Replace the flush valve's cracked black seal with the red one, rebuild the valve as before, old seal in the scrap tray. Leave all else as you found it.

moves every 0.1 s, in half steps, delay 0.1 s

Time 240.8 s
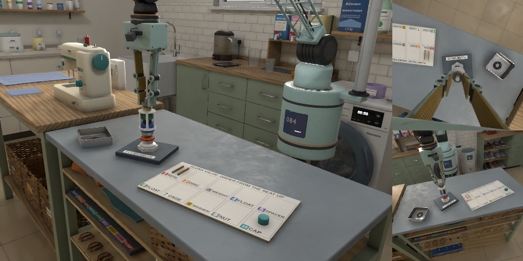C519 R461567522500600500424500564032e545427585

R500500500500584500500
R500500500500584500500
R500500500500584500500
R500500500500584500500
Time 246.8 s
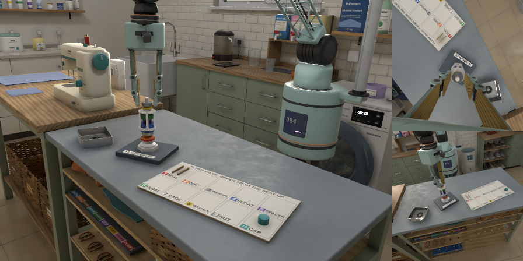C519 R461567522500600500400500494045e545427585

R500500500500500500462
hold
hold
hold
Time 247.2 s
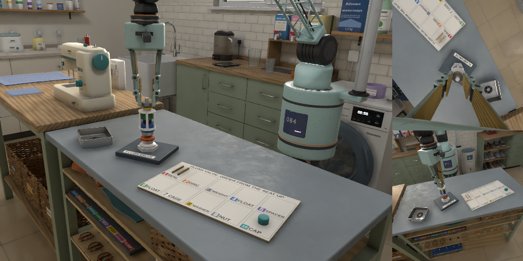C519 R461567522500600500400500494032e545427585

hold
R500500500500532500500
R500500500500566500500
R500500500500582500500
R500500500500582500500
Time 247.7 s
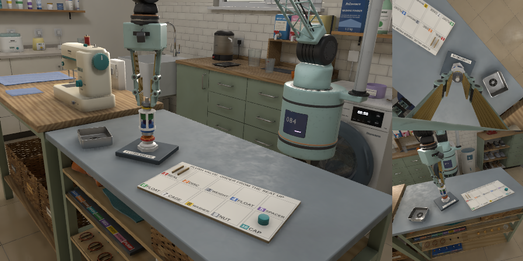C519 R461567522500600500403500524032e545427585

R500500500500582500500
R500500500500582500500
R500500500500582500500
R500500500500582500500
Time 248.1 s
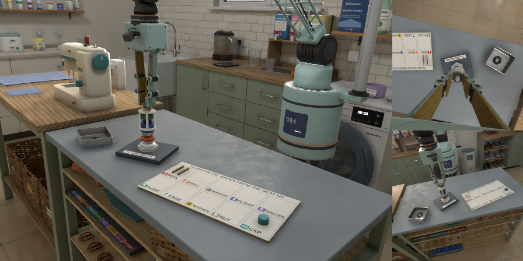C519 R461567522500600500433500574032e545427584

R500500500500582500500
R500500500500582500500
R500500500500582500500
R500500500500582500500
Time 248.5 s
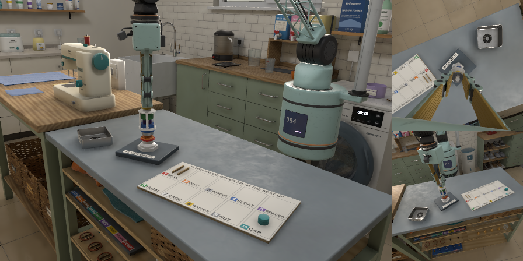C519 R461567522500600500486500599032e545427584

R500500500500584500500
R500500500500582500500
R500500500500582500500
R500500500500578500500
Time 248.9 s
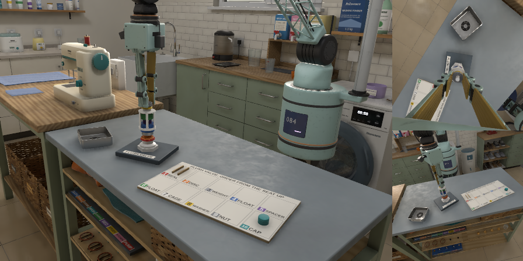C519 R461568522500600500544500590032e545427584

R500500500500562500500
R500500500498544501500
R500500500498536501500
R500500500500534500500
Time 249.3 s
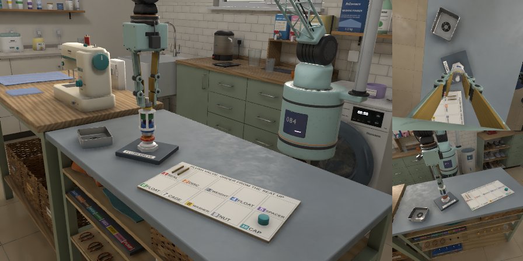C519 R461568522500600500576500565032e545427584

R500500500500532500500
R500500500498532501500
R500500500500534500500
R500500500500534500500
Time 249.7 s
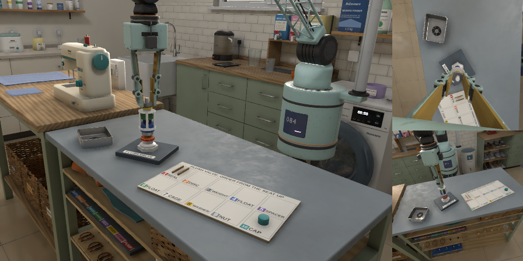C519 R461568522500600500589500545032e545427584

R500500500498534501500
R500500500500534500500
R500500500500534500500
R500500500500496500500
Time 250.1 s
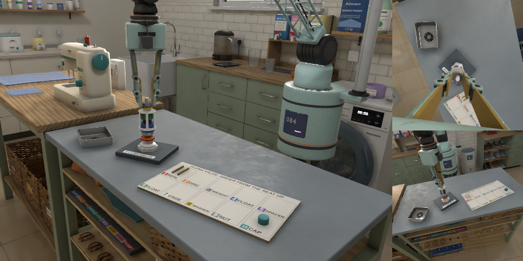C519 R461568522500600500597500524032e545427584

hold
hold
R500500500500496500500
hold
R500500500500496500512
